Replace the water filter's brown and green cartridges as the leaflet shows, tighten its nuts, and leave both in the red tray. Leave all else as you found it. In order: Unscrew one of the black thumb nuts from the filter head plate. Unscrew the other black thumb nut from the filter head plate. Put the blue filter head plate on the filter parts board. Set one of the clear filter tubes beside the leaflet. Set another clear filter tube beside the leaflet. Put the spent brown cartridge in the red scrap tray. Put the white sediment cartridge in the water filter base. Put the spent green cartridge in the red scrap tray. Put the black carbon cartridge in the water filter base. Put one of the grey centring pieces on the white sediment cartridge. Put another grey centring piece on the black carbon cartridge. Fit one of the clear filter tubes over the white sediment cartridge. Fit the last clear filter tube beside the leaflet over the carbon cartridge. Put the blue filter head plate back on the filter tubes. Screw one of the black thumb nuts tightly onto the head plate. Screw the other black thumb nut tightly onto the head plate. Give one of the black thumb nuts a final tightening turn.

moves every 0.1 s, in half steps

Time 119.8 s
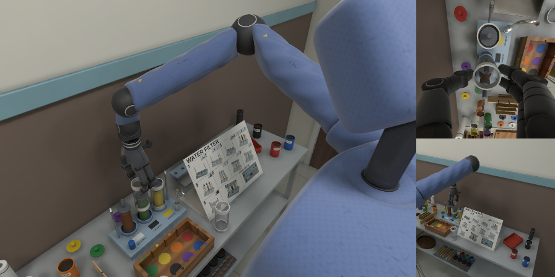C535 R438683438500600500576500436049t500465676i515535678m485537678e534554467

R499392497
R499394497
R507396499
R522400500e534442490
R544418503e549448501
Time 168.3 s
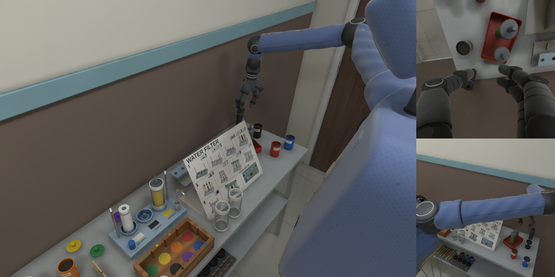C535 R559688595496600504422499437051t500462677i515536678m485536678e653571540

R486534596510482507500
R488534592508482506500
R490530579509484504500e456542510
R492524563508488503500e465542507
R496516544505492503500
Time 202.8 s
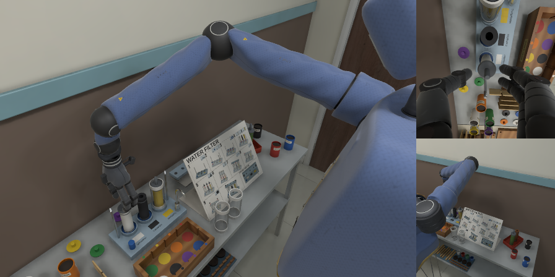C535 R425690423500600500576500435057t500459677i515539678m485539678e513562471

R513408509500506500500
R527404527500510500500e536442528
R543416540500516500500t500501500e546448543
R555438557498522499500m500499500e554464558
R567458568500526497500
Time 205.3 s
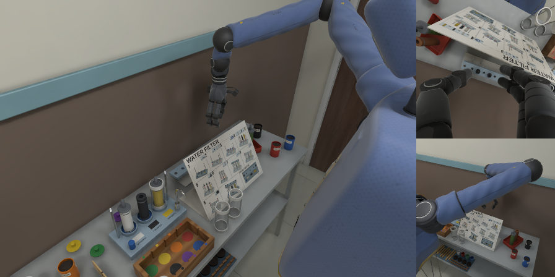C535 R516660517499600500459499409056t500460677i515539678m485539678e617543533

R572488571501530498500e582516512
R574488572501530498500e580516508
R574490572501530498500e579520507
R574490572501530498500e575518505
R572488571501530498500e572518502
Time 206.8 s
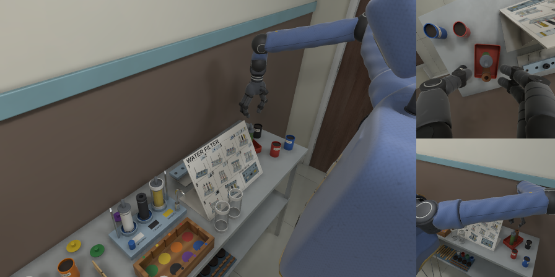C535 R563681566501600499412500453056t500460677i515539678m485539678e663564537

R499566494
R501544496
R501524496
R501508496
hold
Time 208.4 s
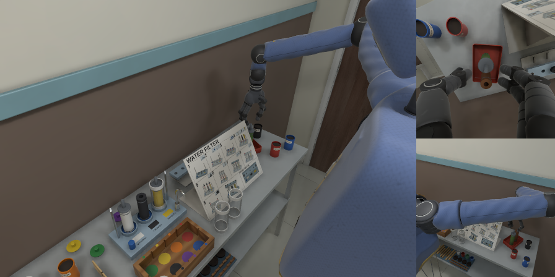C535 R563691565500600500412500453056t500460677i515539678m485539678e662569538

R500516497
R501536498t500502500i500497500m500498500
R502552497t500503499i500498500
R502556497t500502500i500498500m500498500
R502546497t500503500i500498500m500498500
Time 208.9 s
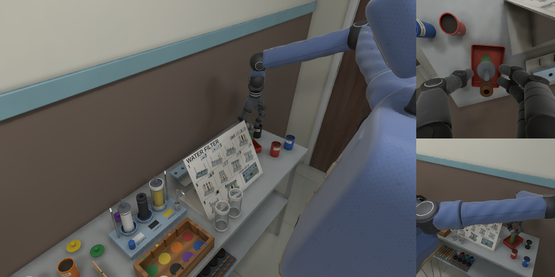C535 R563702565500600500412500453052t500462676i515537678m485537678e660574539

R502532497i500497500m500497500e499534504
R500516497t500505500i500496500m500495500e503528502
R501506496t500505500i500496500m500495500e499514502
R500498497t500505500i500496500m500495500e502508501
Rt500499500i500496500m500501500
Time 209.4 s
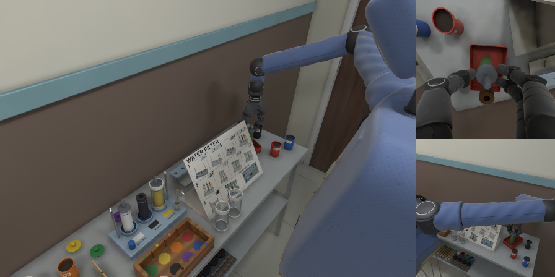C535 R563707565500600500412500453042t500468677i515532678m485533678e660579540

Rt500501500i500501500m500499500
Rt500505499i500499500m500497499
R501494496t500509498i500496499m500494499
R501472496t500510497i500494498m500492498
R500446497t500508498i500493499
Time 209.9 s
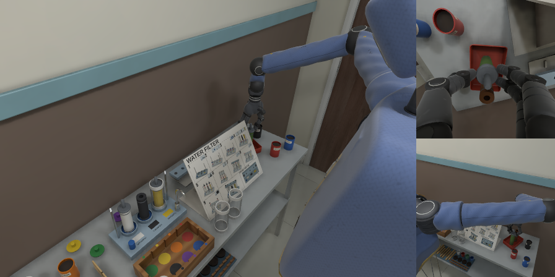C535 R563705565500600500412500453040t500469676i515532678m485532678e661578539

R500420497t500508498i500493499m500492498
R500402497e510466493
R500394497e509458491
R498392496
R495392494
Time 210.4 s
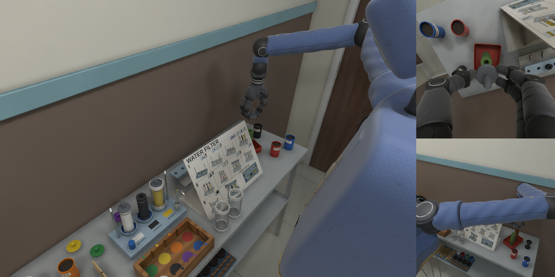C535 R564680565499600500412499453040t500469676i515531678m485532678e665569537

R493394490500498497500
R479400478500490497500e483458496
R463412462498484499500e469448495
R445434443498478499500e451430492
R434460434501472498500e437418489
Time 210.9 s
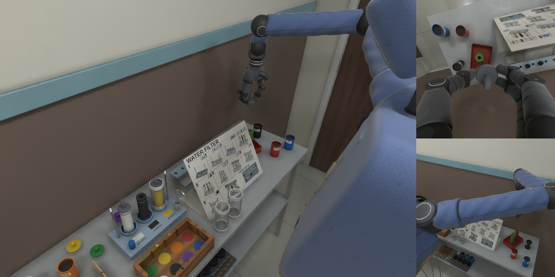C535 R556657558499600500417499444040t500469676i515531678m485532678e660555535

R427480426501468498500e433438494
R427496423498468499500e436470501
R428506422497468500500e433486504
R430508423499468502500e432490503
R428506422499468502500e428490501
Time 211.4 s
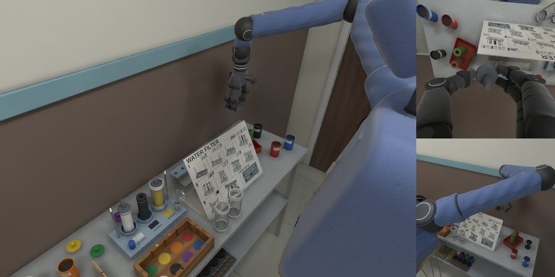C535 R537656538500600501438501422040t500469676i515531678m485532678e641544534

R426506421499468502500e425492498
R425506422499468502500e424492497
R427506423499468502500e422494496
R428506422499468502500e421496493
R428506422499468502500e419496489
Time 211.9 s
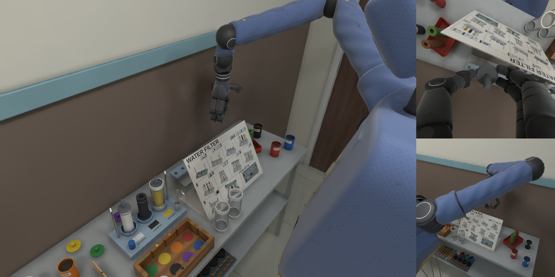C535 R516658518500600500465500406040t500469676i515531678m485532678e618540532

R427506423499468502500e416498487
R427506423499468502500e416498484
R428506422499468502500e414500480
R428506422500468500500e413502477
R428506422499468502500e415500474
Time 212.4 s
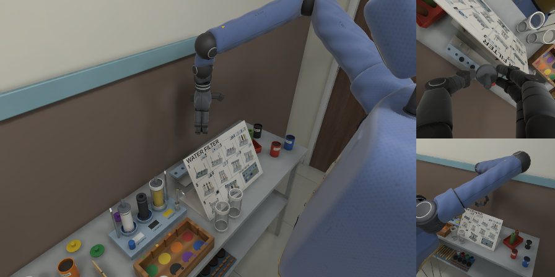C535 R496661497501600500495500400040t500469676i515531678m485532678e593538526

R428506422499468502500e416500470
R427506423500468503500e416508470
R427506423500468503500e418522474
R428506422499466502500
R429508424500468500500
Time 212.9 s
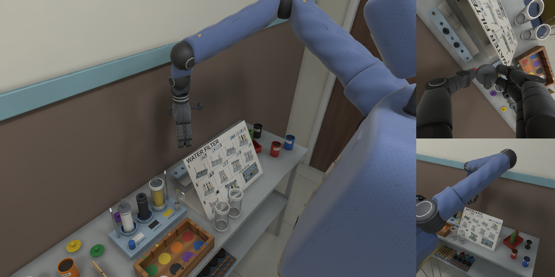C535 R476663477500600500526500403040t500469676i515531678m485532678e570539517

R428506422500468500500
R428506422499468502500e421504449
R428506422500468503500e423502445
R428506422500468503500e423506443
R429510424499468502500e425510439
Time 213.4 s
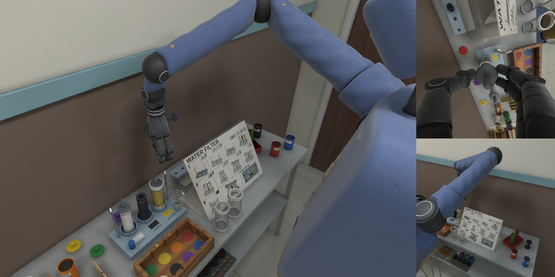C535 R456666456500600500554500416040t500469676i515531678m485532678e547540501

R430516426499468502500
R433530428500470503500
R440548435500474503500
R454570450502480501500
R468582465502486501500
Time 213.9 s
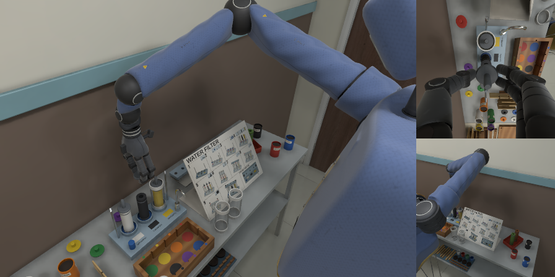C535 R440675440501600500573499431040t500469676i515531678m485532678e528547485

R483578478499492502500e466554486
R494564491e481542496
R501544496500500503500e489534502
R504526498e495524504
R503510500
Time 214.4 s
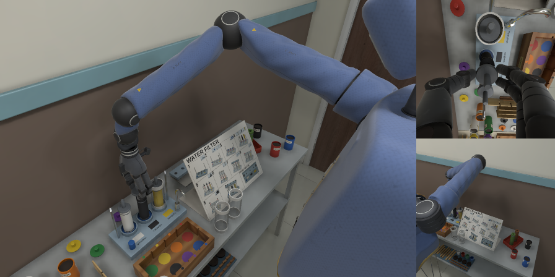C535 R436693437500600500576500435040t500469676i515531678m485532678e522557483

hold
hold
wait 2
R502500497
R504502498
R504504501
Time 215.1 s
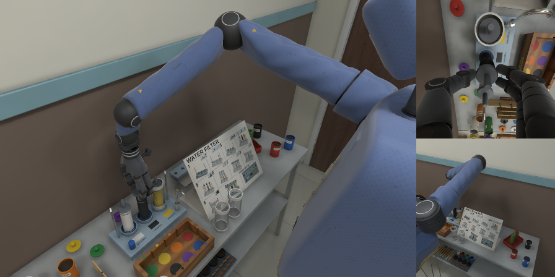C535 R437694437500600500576500435040t500469676i515531678m485532678e522557483

R504504501
R504504501
R504506501
R503506500
R501508498
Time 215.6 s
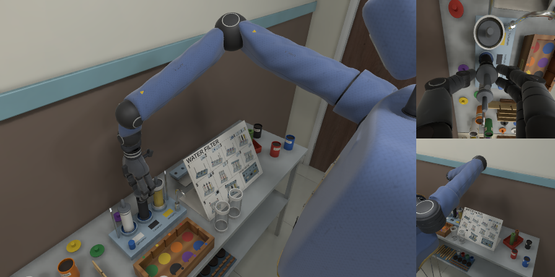C535 R438696438500600500576500435040t500469676i515531678m485532678e523558484

R501508498
R501510496
R501510496
R501508496
R501508498
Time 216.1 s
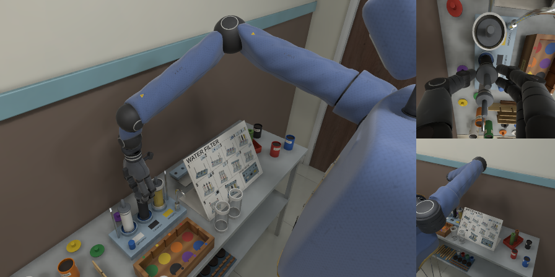C535 R438699438500600500576500435040t500469676i515531678m485532678e522561485

R501508498
R500510497
R500510497
R502506497
R502498497
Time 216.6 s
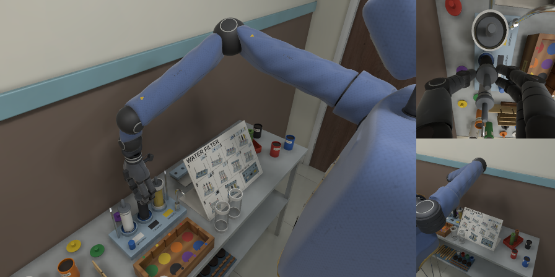C535 R438701438500600500576500435040t500469676i515531678m485532678e522562485

hold
R500498497
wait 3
Rt500505499i500495499m500495500
R501494498t500501500i500499500m500499500
R501492498t500499500i500501500m500501500
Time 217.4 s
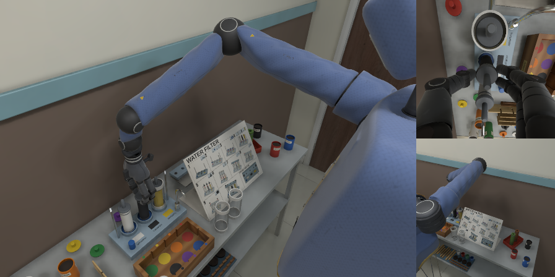C535 R438701438500600500576500435041t500468677i515531678m485532678e522562485

R501490496t500498500i500503500m500502500
R501488496t500497500i500504500m500504500
R500484497t500494500i500505500m500506500
R500466497t500493500i500506500
R501446496i500504500
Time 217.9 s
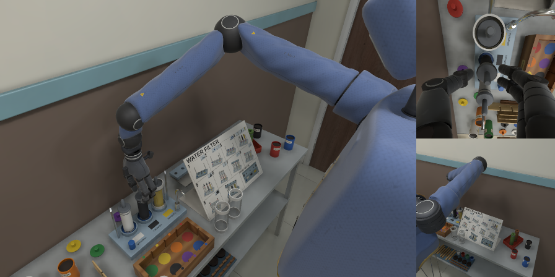C535 R438696438500600500576500435053t500462677i515537678m485538678e523559485

R505426496
R514416498t500496500i500503500m500503500
R532428496t500493500i500507500m500506500e529450511
R552452493m500506500
R575484492
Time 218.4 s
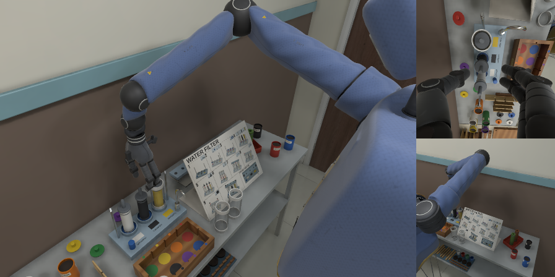C535 R445679437499600500576501435067t500454677i515544678m485544678e531546488

R590506491
R599520489
R600524488e537508541
R600526488e535508537
R598526487e533512536
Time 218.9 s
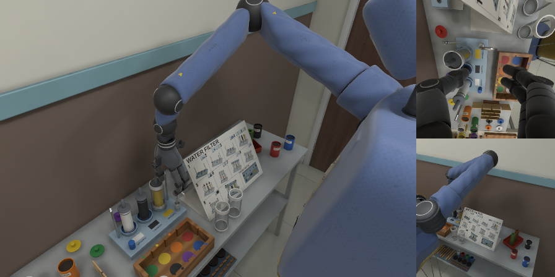C535 R471684436499600500576501435070t500453677i515545678m485545678e542546500

R598526487e535516540
R599526489e535516537
R600526490e533516533
R601526489e531518532
R599524489e530520531
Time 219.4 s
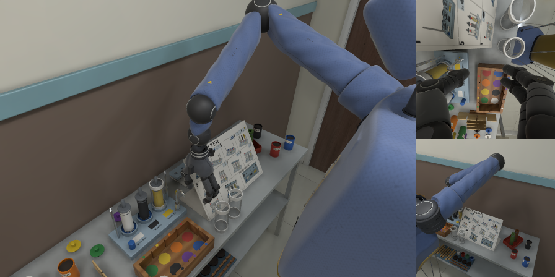C535 R498691433499600500576501435070t500453677i515545678m485545678e551550509

R594524489e526520526
R580520488
R563516491
R542510493
R525506496
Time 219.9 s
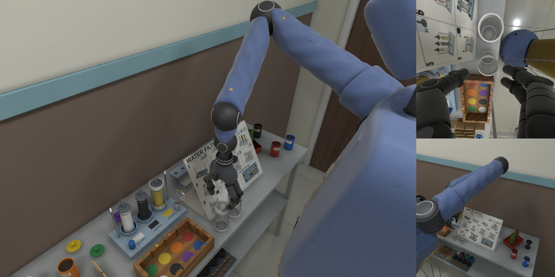C535 R518697431499600500576501435070t500453677i515546678m485545678e555554514

R512500497
R503498495
hold
hold
hold
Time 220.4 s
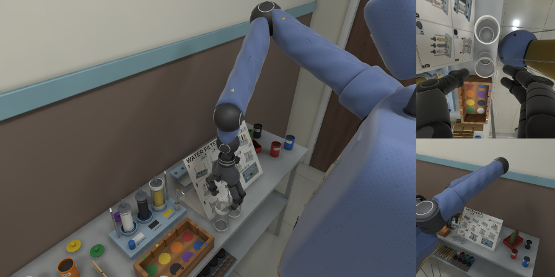C535 R519697431500600500576500435070t500453677i515546678m485545678e556554514

R498516499
R498532499t500503500i500497500m500497500
R498544499t500504500e489536505
R498544499t500502500
R500538497t500505499i500496499m500496499
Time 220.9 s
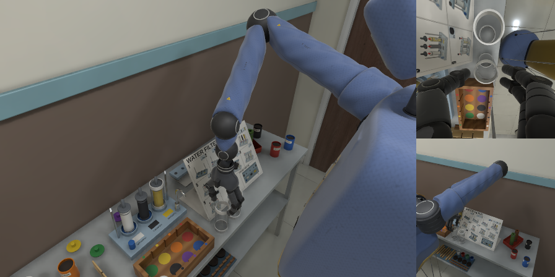C535 R519706432500600500576500435065t500456677i515543678m485543678e552561514

R500526497t500504500i500496500m500496500
R501514498t500505500i500495500m500495500
R502506497t500504500i500496500m500495500
Rt500505500i500495500m500495500
Rt500501500i500495500m500496500
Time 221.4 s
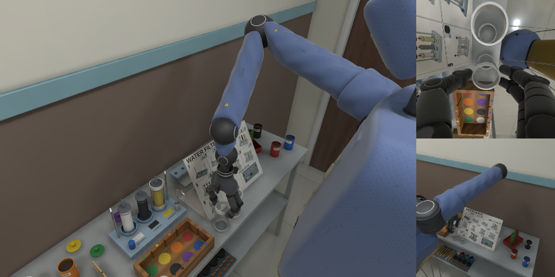C535 R519710432500600500576500435054t500461677i515538678m485537678e551565515

Rt500505499i500497500
Rt500511498i500494499m500493499
R500494497t500516496i500491498m500489498
R500474497t500514496m500489497
R500446497t500515496i500489498m500486497
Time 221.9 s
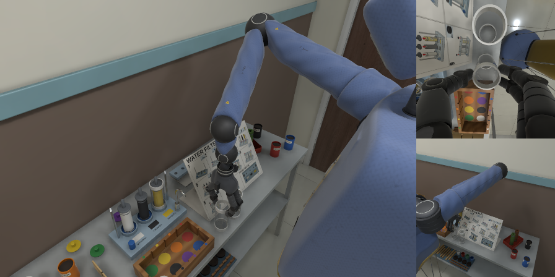C535 R519707432500600500576500435049t500464676i515535678m485537678e552564515

R500420497e528434498
R500402497e537418497
R501394496e544416497
R498394496e550420499
R495394497e551422494
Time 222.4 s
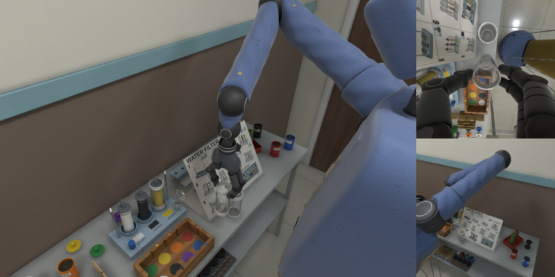C535 R519680432499600500576501435049t500464676i515535678m485537678e562542513

R490394497e550424492
R472400495e538432485
R453410491e520444480
R428430488e493464473
R409454487e470480469
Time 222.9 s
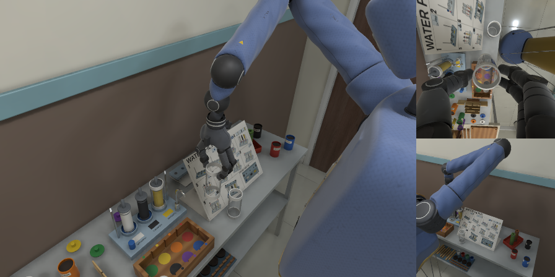C535 R506657430500600500576500435049t500464676i515535678m485537678e568525507

R399476487e453496466
R396490487500498500500e444506465
R396498487e441512463
R397500486e439516461
R396500484e439516459
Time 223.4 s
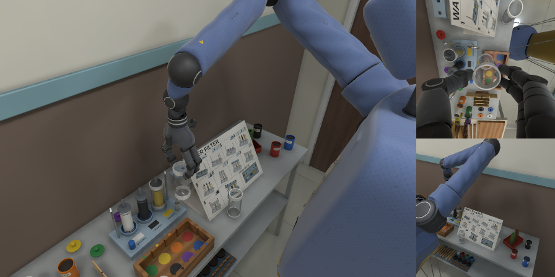C535 R478656427501600500577499436049t500464676i515535678m485537678e552525496

R396500484e438516456
R396500484e438518453
R396502484e440518450
R396502484
R397502486
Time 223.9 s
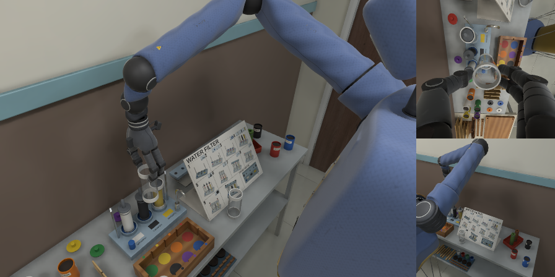C535 R449656424501600499577498436049t500464676i515535678m485537678e535529482

R397500486
R402500486
R415500488
R433500491
R456500493
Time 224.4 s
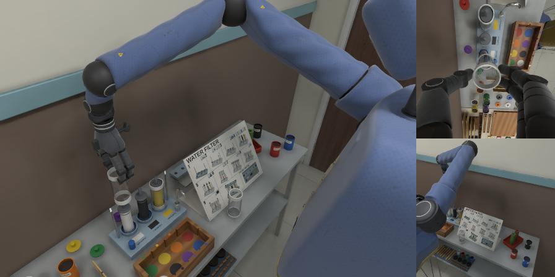C535 R426657422501600499577499436049t500464676i515535678m485537678e521535467

R475498494
R490498497e492502487
hold
hold
hold
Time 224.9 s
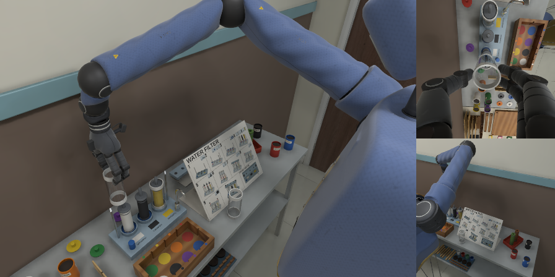C535 R423657421500600500577500436049t500464676i515535678m485537678e519535464

hold
hold
hold
R504498498
hold
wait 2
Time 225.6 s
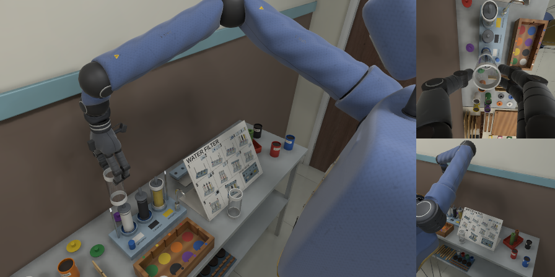C535 R424657422500600500577500436049t500464676i515535678m485537678e520535464

R508520503
R514542505
R513558507
R506560502
R504564498
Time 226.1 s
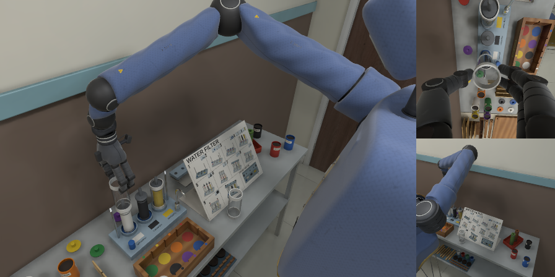C535 R425671423500600500577500436049t500464676i515535678m485537678e518542467

R502564497
R502566497
R502564497e482542497
R502560497502500501500
R502554497
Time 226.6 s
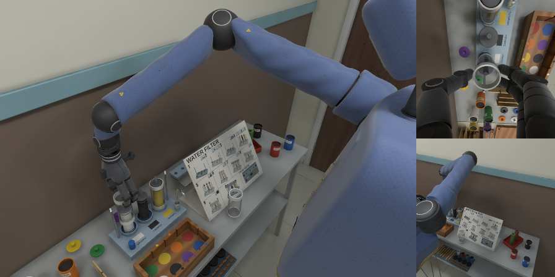C535 R426689423501600500577500436049t500464676i515535678m485537678e514553468

R502540497
R501522498
R501508498
hold
hold
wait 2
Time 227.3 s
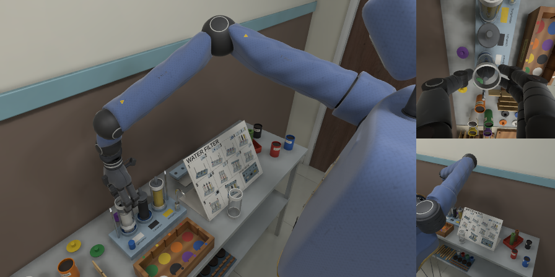C535 R426694423500600500577500436049t500464676i515535678m485537678e513557468

R500498500
R498500499
R500502497
R500506497
R501508498
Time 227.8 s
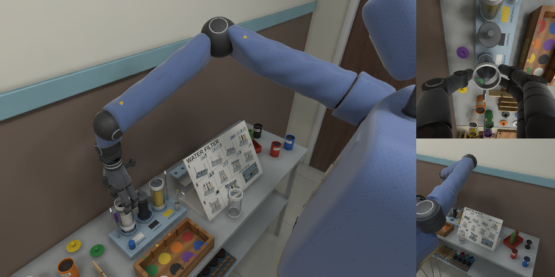C535 R425695423500600500577500436049t500464676i515535678m485537678e512558468

R501508498
R501508498
R501508498
R502508497
R502510497
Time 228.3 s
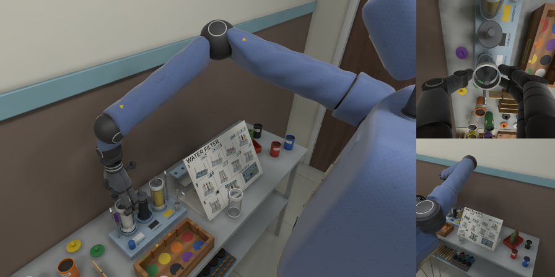C535 R425698423500600500577500436049t500464676i515535678m485537678e512560468

R501510498
R501508498
R502506497
R502508497
R500508497
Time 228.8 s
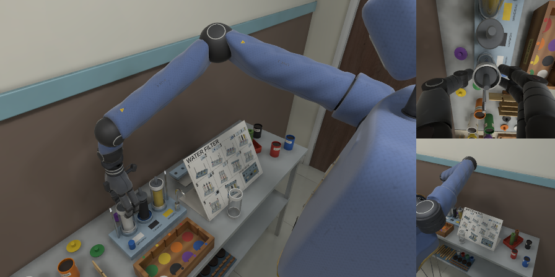C535 R425701423500600500577500436049t500464676i515535678m485537678e511563468

R500508497t500514497i500488497m500485497
R502496497
R502496497
hold
hold
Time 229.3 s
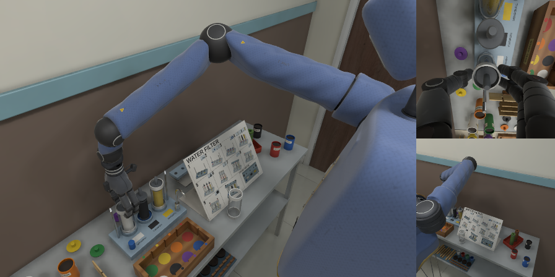C535 R425701423500600500577500436049t500464676i515534678m485536678e511563468

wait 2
R501496498t500508499i500494499m500493499
R501494498t500501500i500499500m500499500
R501492498t500499500i500501500m500501500
R502490497t500498500i500503500m500503500
R502488497t500497500i500504500m500504500
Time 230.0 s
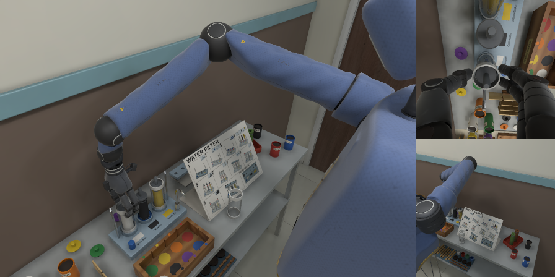C535 R425700423500600500577500436054t500461677i515537678m485538678e511562468

R501482498t500493500i500507500m500507500
R500464500t500492500i500508500m500507500
R501444498m500505500
R507424500
R516412502
